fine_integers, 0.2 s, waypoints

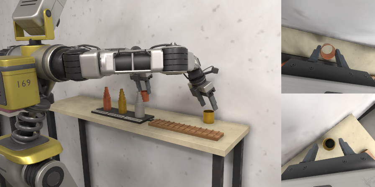R 556 -446 79, 41 -20 -89, -44 -90 0, 69. L 567 -89 104, 29 0 -96, -2 -100 0, 47. Base. Camera -481 -879 393, 77 60 -22, 61 -79 -4
55615,-44560,7908,28805,-6692,6884,6854,56662,-8931,10438,31056,-273,4640,4671,0,0,0

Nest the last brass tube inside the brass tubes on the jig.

55696,-44520,7913,28837,-6564,6808,6854,56678,-8923,10795,31080,-295,4556,3680,1,5,2
